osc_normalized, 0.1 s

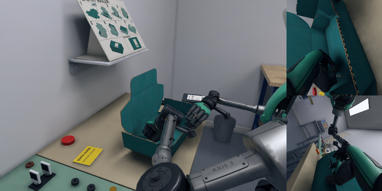R 408 -37 90, 25 75 -62, -46 65 60, 60, tips 15 9 125, 21 84 126, 4 85 125, -12 85 122, -28 87 109. L 515 112 24, 32 38 -87, -60 79 13, 0, tips 11 -35 108, 20 -48 107, 6 -47 63, -10 -43 55, -22 -42 51. Base. Camera 66 636 521, 63 -69 -37, -74 -68 1

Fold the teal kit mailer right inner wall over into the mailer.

[-0.039, -0.126, 0.018, 0.000, 0.001, 0.042, -0.25, 0.000, 0.000, 0.000, 0.000, 0.000, 0.000, 0.000, 0.000, 0.000, 0.000, 0.000, 0.000, 0.000, 0.000, 0.000, 0.000, 0.000, 0.000, 0.000, 0.000, 0.000, 0.99, 0.000, 0.000, 0.000, 0.000, 0.000, 0.000, 0.000, 0.000, 0.000, 0.000, 0.000, 0.000, 0.000, 0.000, 0.000, 0.000, 0.000, 0.000]
